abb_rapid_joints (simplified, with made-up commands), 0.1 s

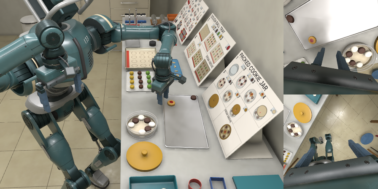R joints 127 57 -87 116 -55 110 -114, 324 -230 330, 0 0 -100, 0 -100 0, 110. L joints 88 47 -87 111 -94 99 -114, 422 204 106, 0 12 -99, 2 -99 -12, 38. Torso joints 334. Base. Camera 888 -596 821, -47 65 -60, 80 60 1
T_ROB_R: MoveAbsJ [127.2,56.9,-86.7,116.0,-54.9,110.5,-113.7], v10, fine, tool0;
T_ROB_R: g_MoveTo 110.0;
T_ROB_L: MoveAbsJ [87.6,46.7,-86.5,111.4,-93.7,98.7,-114.4], v10, fine, tool0;
T_ROB_L: g_MoveTo 37.9;
Set_torso [334.2];
Set_base [0.0,0.0,0.0];

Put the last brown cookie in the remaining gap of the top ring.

T_ROB_L: MoveAbsJ [86.8,53.5,-85.8,108.7,-93.9,97.3,-120.2], v300, fine, tool0;
Set_base [-0.3,0.0,0.0];
